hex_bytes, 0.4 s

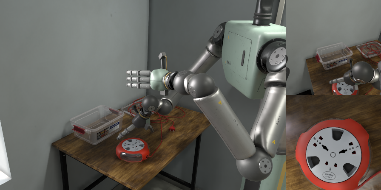R -25 733 1241, -31 90 31, 77 5 64, 126, tips 0 -102 125, 23 102 129, 0 102 129, -23 102 129. L 24 341 1000, -50 22 84, 86 9 50, 126, tips 0 76 145, 23 -74 147, 0 -74 147, -23 -74 147. Camera 857, 1 38 92, 100 -3 0

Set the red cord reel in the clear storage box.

6F078883679182784A0008008008008008008008008008008008008007FE7FD7F9800800800000800800800800800800800800800800800800
